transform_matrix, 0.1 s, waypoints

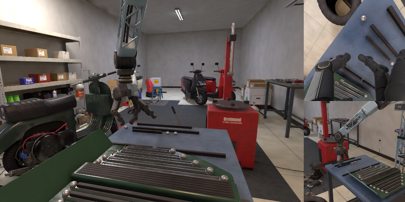R 753 -292 900, 0 0 -100, -85 -52 0, 21, tips 0 -24 176, 30 125 157, 0 21 178, -30 124 157. Camera 524 501 1142, 14 -97 -18, -99 -13 -2
matrix: 0.519 -0.855 0.001 0.753 -0.855 -0.519 0.003 -0.292 -0.002 -0.002 -1.000 0.900; gripper: 0.021; thumb: 0.000 -0.024 0.176; index: 0.030 0.125 0.157; middle: 0.000 0.021 0.178; ring: -0.030 0.124 0.157

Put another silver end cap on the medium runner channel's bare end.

matrix: 0.532 -0.847 0.004 0.756 -0.847 -0.532 0.003 -0.336 0.000 -0.004 -1.000 0.884; gripper: 0.022; thumb: 0.000 -0.024 0.177; index: 0.030 0.123 0.157; ring: -0.030 0.124 0.158
